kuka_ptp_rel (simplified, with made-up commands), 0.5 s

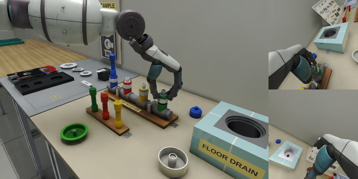R joints 153 31 -78 105 83 -98 72, 693 0 356, 0 0 -100, 100 0 0, 119, tips 21 -14 152, 30 130 154, 6 130 155. L joints -5 112 41 108 104 -47 0, 730 372 104, -1 1 -100, -86 52 2, 26, tips 21 -34 153, 34 -80 155, 9 -81 154. Torso joints 278. Base. Camera 311 22 379, 57 69 -43, 77 -64 0

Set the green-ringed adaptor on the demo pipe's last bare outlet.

R: PTP_REL {A1 -0.01, A2 -0.05, A3 -0.02, A4 -0.02, A5 -0.02, A6 0.00, A7 0.02}
L: PTP_REL {A1 -12.90, A2 4.13, A3 11.36, A4 -14.02, A5 27.21, A6 -17.17, A7 -53.96}
L: GRIP(11.2)
